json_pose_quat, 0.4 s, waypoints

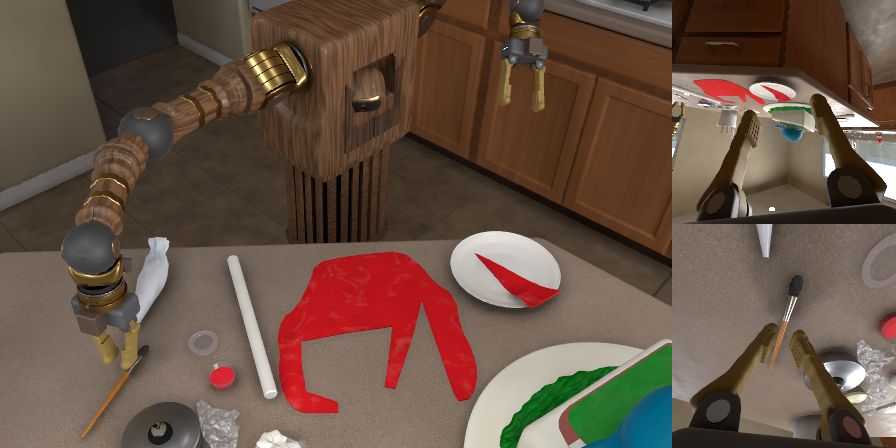R 322 -786 54, 4 -9 -100, 90 44 0, 16. L 443 119 177, 45 -58 -68, 58 77 -27, 64. Camera 1001 -973 845, -54 53 -65, 71 71 -1
{"right": {"position": [0.322, -0.786, 0.054], "rotation": [0.041, 0.529, 0.847, -0.025], "gripper": 0.016}, "left": {"position": [0.443, 0.119, 0.177], "rotation": [0.318, 0.242, 0.885, -0.239], "gripper": 0.064}}

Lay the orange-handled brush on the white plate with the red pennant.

{"right": {"position": [0.325, -0.798, 0.016], "rotation": [0.068, 0.530, 0.844, -0.043], "gripper": 0.030}, "left": {"position": [0.443, 0.119, 0.176]}}
